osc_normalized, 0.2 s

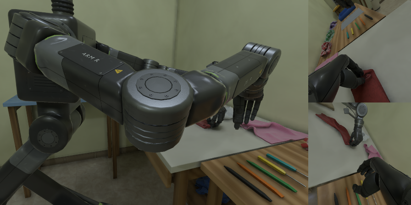R 569 -181 942, 0 0 -100, 53 85 0, 37, tips 15 21 124, 21 73 125, 4 73 125, -12 73 122, -28 75 109. L 626 96 818, -1 3 -100, -34 94 4, 3, tips 14 -34 126, 21 -51 126, 4 -52 126, -13 -47 121, -28 -51 109. Base. Camera 235 -663 1139, 13 96 -26, 99 -12 4

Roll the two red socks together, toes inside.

[0.000, 0.000, 0.000, 0.000, 0.000, 0.000, 0.23, 0.000, 0.000, 0.000, 0.000, 0.000, 0.000, 0.000, 0.000, 0.000, 0.000, 0.000, 0.000, 0.000, 0.000, 0.000, 0.000, 0.000, 0.000, 0.000, 0.000, 0.000, 0.99, 0.005, -0.016, -0.007, 0.000, 0.000, 0.000, 0.000, 0.003, -0.003, 0.000, 0.000, 0.000, 0.000, 0.000, 0.000, 0.000, 0.000, 0.000]
